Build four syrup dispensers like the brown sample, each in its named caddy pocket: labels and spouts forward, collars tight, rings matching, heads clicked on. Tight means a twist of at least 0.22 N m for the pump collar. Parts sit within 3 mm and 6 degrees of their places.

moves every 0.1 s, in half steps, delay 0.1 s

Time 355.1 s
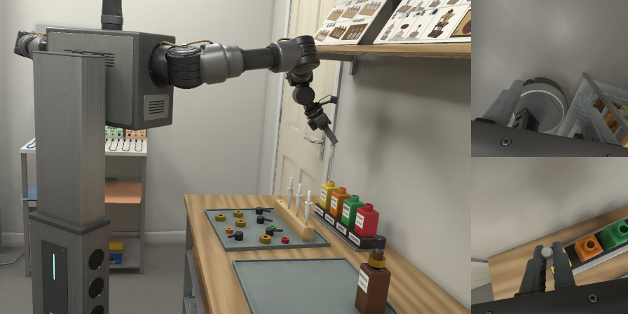C513 R602575664564577501501500400011e552498608 L344595734500600500596500528067e295507705

hold
hold
R498528501 L498500501
R498558501
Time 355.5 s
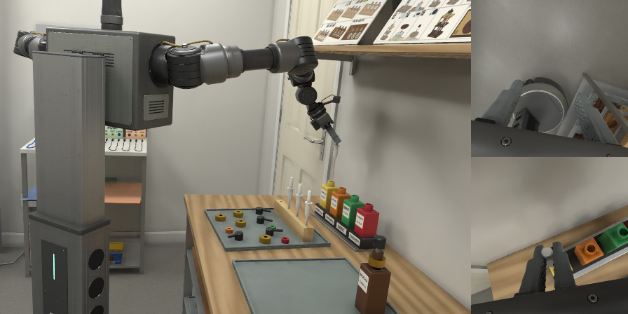C513 R604575664564577499500500400011e551498609 L344595734500600500596500529067e295507705

R498588501 L500500500
R501600502
R500594500
R499572498
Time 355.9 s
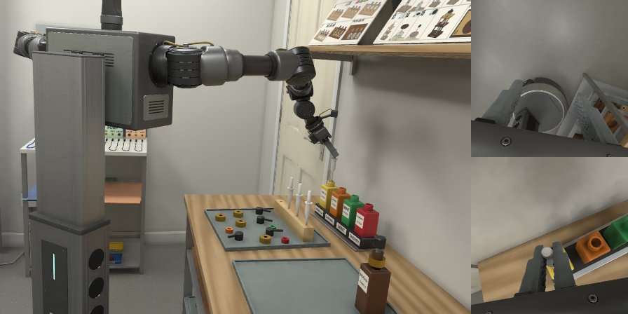C513 R604591664564577499499499400011e551508612 L344595734500600500596500529067e295507705

R499562498
R499558498
R498550501
R500538500
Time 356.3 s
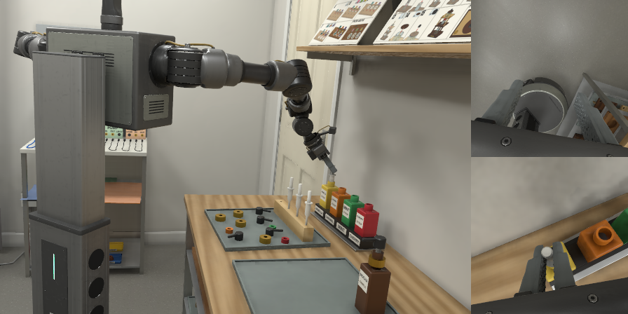C513 R604605664564577499500499400011e549518614 L344595734500600500596500529067e295507705

R500520500
R499504498
R499502498
hold
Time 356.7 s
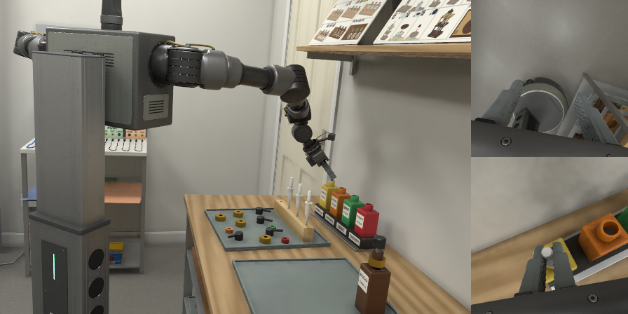C513 R604610664565576500500500400011e549521615 L344595734500600500596500529067e295507705

R500502500500500500519
hold
hold
hold
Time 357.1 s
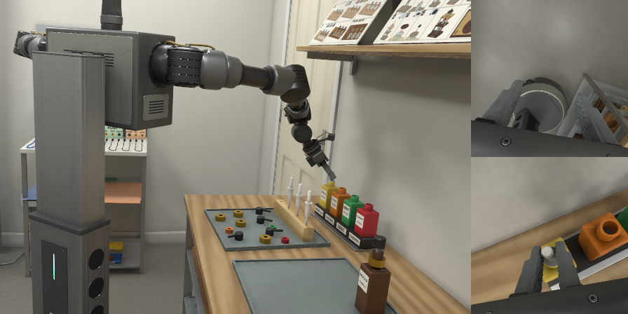C513 R604610664565576500500500400025e549521615 L344595734500600500596500529067e295507705

hold
hold
R490468495500496500500
R474440486501492502506
R441448465501482502500
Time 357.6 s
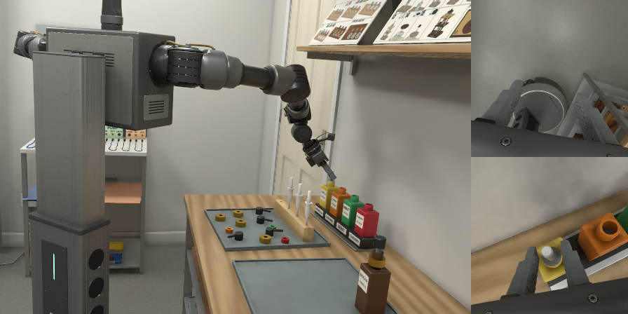C513 R603609663565576500501500400030e550519614 L344595734500600500596500529067e295507705

R409476445500470500500
R389492437500464500500
R382498435500462500500
R380500435500460500500
